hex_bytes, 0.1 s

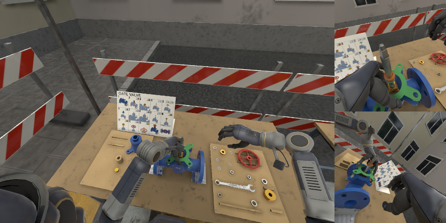R 270 516 322, -39 89 24, -75 -46 47, 40, tips 15 19 125, 21 74 126, 4 75 125, -12 75 122, -27 77 109. L 63 592 310, 46 88 -9, -16 -2 -99, 61, tips 15 5 124, 15 -98 125, 6 -44 68, -10 -41 61, -22 -40 55. Base. Camera 1515, 0 70 71, 100 0 0

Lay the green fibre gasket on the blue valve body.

80080080080080080094B80080080080080080080080080080080080080080080080080180980080080084A800800800800800800800800800800800800800800800800800800
